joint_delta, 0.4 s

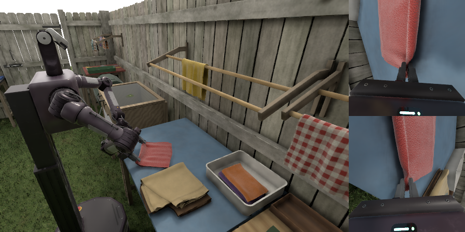R joints 55 34 -128 112 48 -95 7, 374 -156 36, 60 -35 -72, 62 -36 69, 10. L joints 72 31 -127 102 2 -42 9, 477 18 35, 60 -35 -72, -62 36 -69, 6. Torso joints 808. Base. Camera 142 -1091 811, 43 79 -44, 88 -48 -1

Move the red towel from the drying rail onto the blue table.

R516456446487553479505496 L466523505509551494440498 B500500500
